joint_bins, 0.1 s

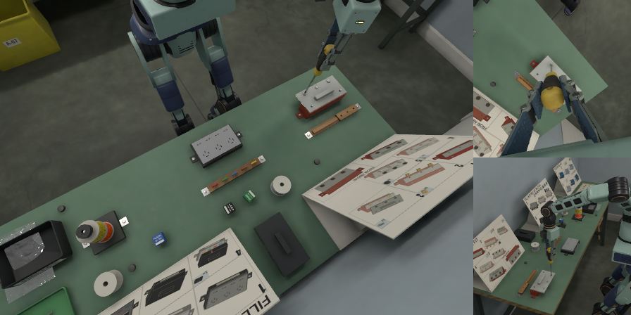R joints -81 45 -65 106 48 61 116, 420 266 212, 0 1 -100, -87 49 0, 31. Torso joints 373. Base. Camera 681 -218 701, -26 21 -94, 52 85 5

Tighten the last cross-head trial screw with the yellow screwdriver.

126 135 120 128 136 134 163 45 128 128 128 128
